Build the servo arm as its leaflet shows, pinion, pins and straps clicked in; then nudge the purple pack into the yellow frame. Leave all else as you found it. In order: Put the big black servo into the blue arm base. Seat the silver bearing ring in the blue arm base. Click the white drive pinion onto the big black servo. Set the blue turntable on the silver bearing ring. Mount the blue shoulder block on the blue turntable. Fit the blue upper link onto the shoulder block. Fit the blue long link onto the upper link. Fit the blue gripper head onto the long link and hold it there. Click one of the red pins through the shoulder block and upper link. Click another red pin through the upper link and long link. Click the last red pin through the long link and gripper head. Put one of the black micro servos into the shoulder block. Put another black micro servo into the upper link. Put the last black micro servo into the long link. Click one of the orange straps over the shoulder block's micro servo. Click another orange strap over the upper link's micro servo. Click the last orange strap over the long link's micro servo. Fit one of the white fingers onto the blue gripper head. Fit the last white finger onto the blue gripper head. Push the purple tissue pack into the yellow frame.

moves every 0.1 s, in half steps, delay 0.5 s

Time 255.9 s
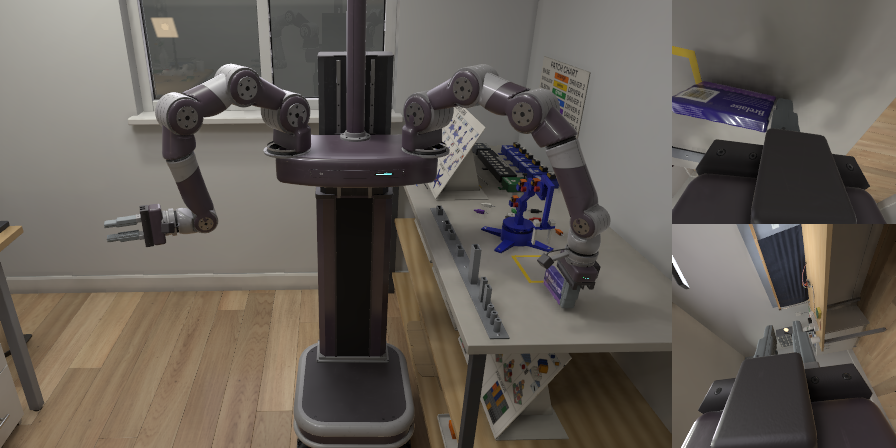C525 R360636540406500467503600494026e410568555 L639677521500599510502510401000e611563546

L499498562504500500500
L497498556504500500500
L498498548504500500500
L501498528
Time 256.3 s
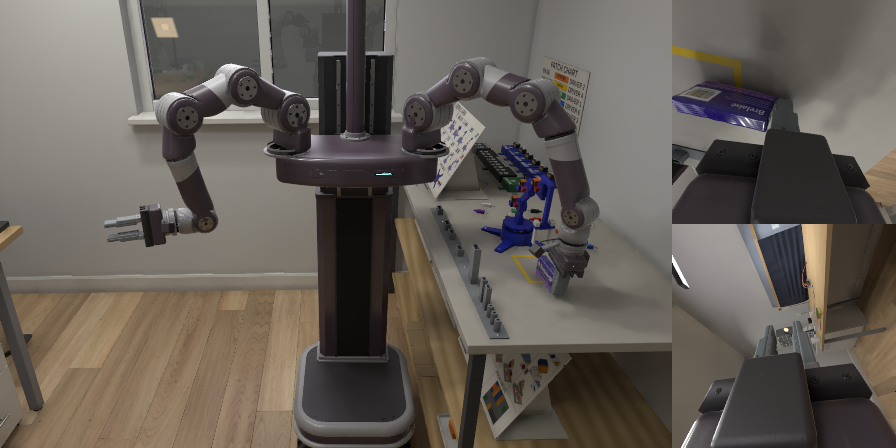C525 R360636540406500467503600494026e410568555 L639677535500599513502513401000e614559552

L499500512502500500500
L500498502
L500498500
hold
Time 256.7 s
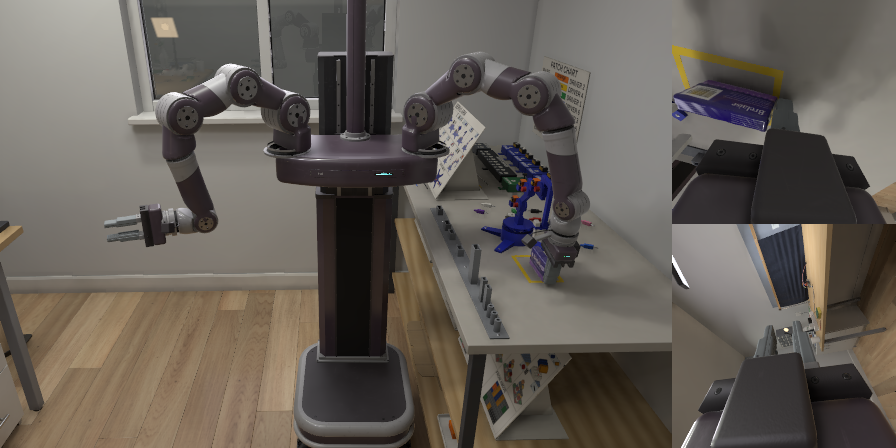C525 R360636540406500467503600494026e410568555 L639677548500599516502516401000e616557558

hold
L499490478500500500526
L496480456
L482458449
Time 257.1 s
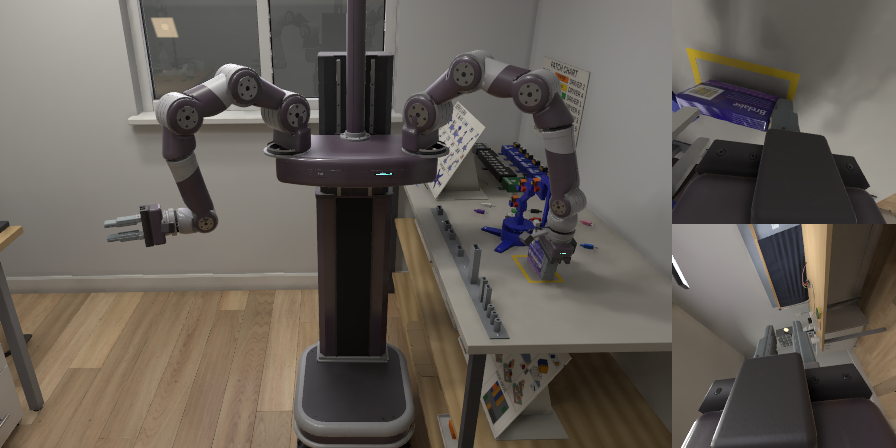C525 R360636540406500467503600494026e410568555 L639677550500599517502517401000e616557558

L470436451
L462426452
L460424456
L462426458
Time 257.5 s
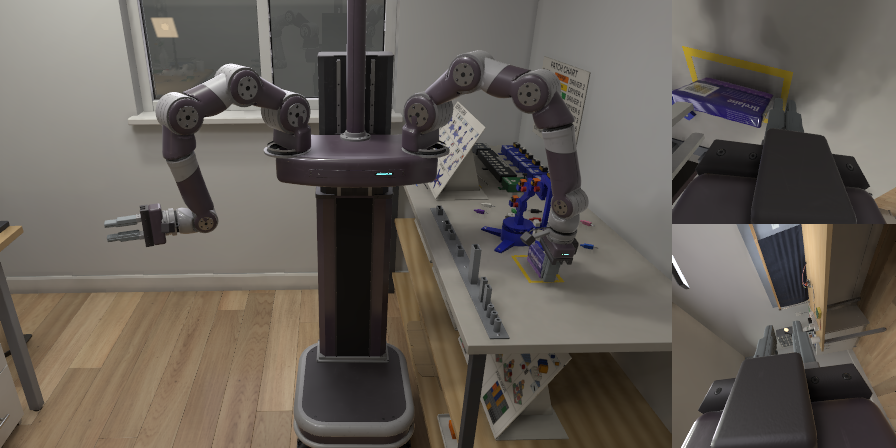C525 R360636540406500467503600494026e410568555 L638675545500599517502517401026e614556556

L466430458
L472444467
L481462479
L490480490
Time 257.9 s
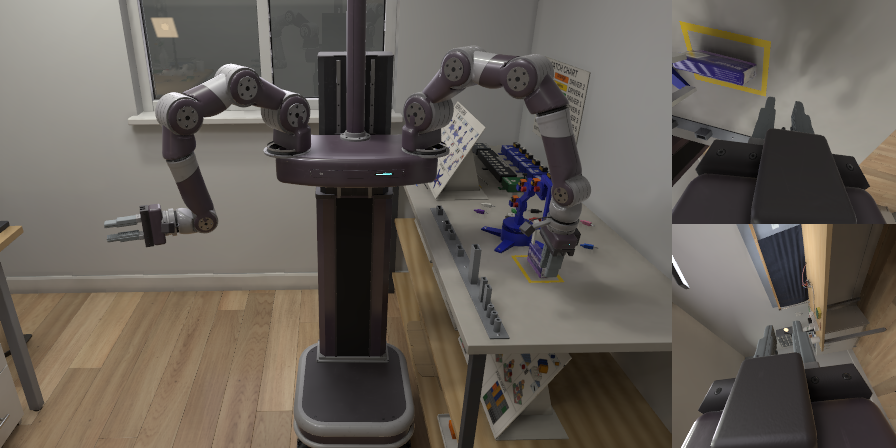C525 R360636540406501467503600494026e410568555 L631659534501599517501517401026e605544552

hold
hold
hold
hold
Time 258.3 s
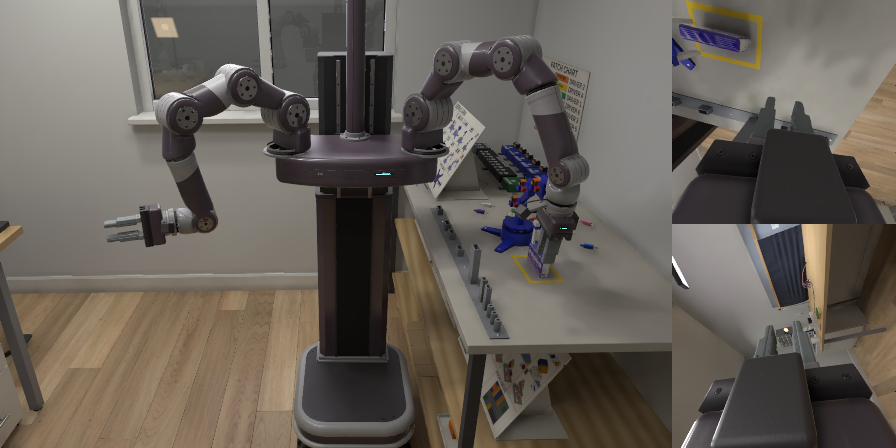C525 R360636540406501467503600494026e410568555 L625648527501599517502517401026e599537551

hold
hold
hold
hold
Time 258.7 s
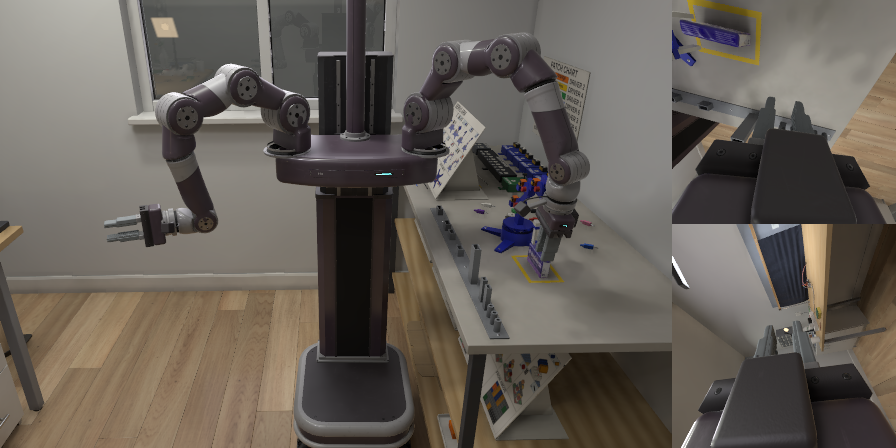C525 R360636540406501467503600494026e410568555 L624647526500599517501517401026e598536551

hold
L500498502
hold
hold
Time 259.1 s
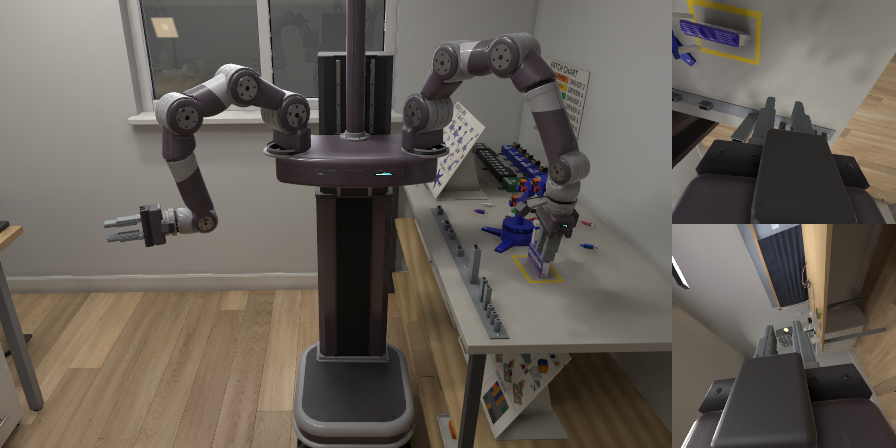C525 R360636540406501467503600494026e410568555 L624646526500599517501517401026e598536551

hold
hold
hold
hold
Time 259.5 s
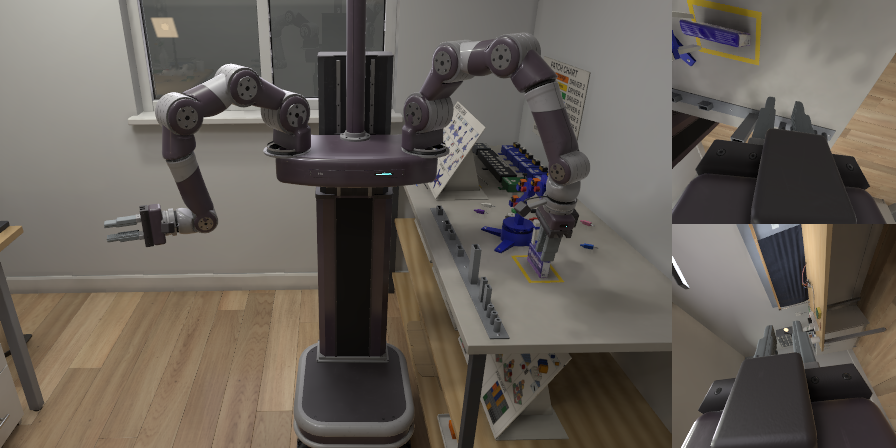C525 R360636540406501467503600494026e410568555 L624647526500599517501517401026e598536551

done
